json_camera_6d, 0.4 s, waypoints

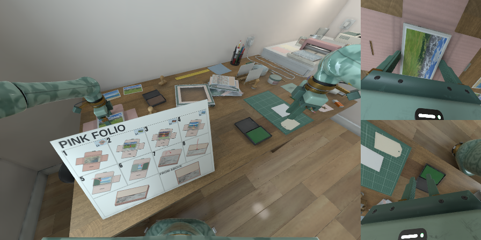R 457 -27 497, 1 65 76, -39 70 -59, 28. L -378 2 649, 0 64 77, -43 -69 58, 98. Base. Head 0 50. Camera 514, 0 -64 -77
{"right": {"position": [0.457, -0.027, 0.497], "rotation": [0.920, 0.293, -0.261, -0.392, 0.702, -0.595], "gripper": 0.028}, "left": {"position": [-0.378, 0.002, 0.649], "rotation": [-0.904, 0.324, -0.277, -0.427, -0.694, 0.580], "gripper": 0.098}, "base": [0.000, 0.000, 0.000], "head": [-0.001, 0.873]}

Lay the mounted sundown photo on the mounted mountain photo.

{"right": {"position": [0.457, -0.027, 0.497], "rotation": [0.920, 0.293, -0.261, -0.392, 0.702, -0.595], "gripper": 0.028}, "left": {"position": [-0.377, 0.000, 0.646], "rotation": [-0.905, 0.325, -0.277, -0.426, -0.696, 0.578], "gripper": 0.110}, "base": [0.000, 0.000, 0.000], "head": [-0.001, 0.873]}
